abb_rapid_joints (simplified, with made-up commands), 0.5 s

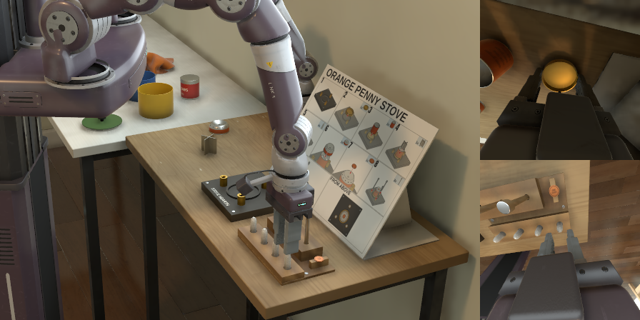R joints 14 61 17 86 -1 16 -40, 455 -286 79, -1 0 -100, 45 -89 0, 28. L joints 11 68 41 40 -1 31 15, 511 281 17, 1 1 -100, 44 -90 0, 67. Torso joints 857. Base. Camera 379 -1568 877, -1 90 -44, 100 2 1
T_ROB_R: MoveAbsJ [13.8,60.8,17.4,86.3,-0.6,15.8,-39.9], v10, fine, tool0;
T_ROB_R: g_MoveTo 28.2;
T_ROB_L: MoveAbsJ [11.5,67.9,41.2,39.5,-0.6,30.8,15.4], v10, fine, tool0;
T_ROB_L: g_MoveTo 67.3;
Set_torso [856.6];
Set_base [0.0,0.0,0.0];

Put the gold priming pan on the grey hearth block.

T_ROB_R: MoveAbsJ [13.8,60.7,17.5,86.5,-0.6,15.7,-40.0], v10, fine, tool0;
T_ROB_L: MoveAbsJ [11.1,52.9,51.5,51.4,-0.9,23.6,16.1], v150, fine, tool0;
T_ROB_L: g_MoveTo 64.3;
Set_base [0.1,-0.1,0.0];
